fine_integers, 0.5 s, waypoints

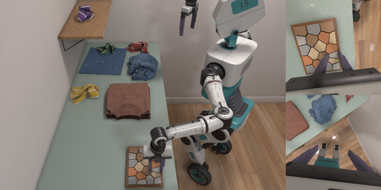R 369 -28 374, 0 0 -100, 0 -100 0, 128. L 24 739 33, 0 0 -100, -76 -65 0, 44. Base. Camera -306 1242 1060, 47 -57 -67, -77 -64 0
36875,-2817,37397,-31402,11,-5,12800,2439,73863,3349,28558,-13075,8,4368,0,0,0

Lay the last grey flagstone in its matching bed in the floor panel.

36873,-2817,37397,-31402,11,-5,12800,2443,73867,3678,28556,-13075,8,1368,-1,2,0
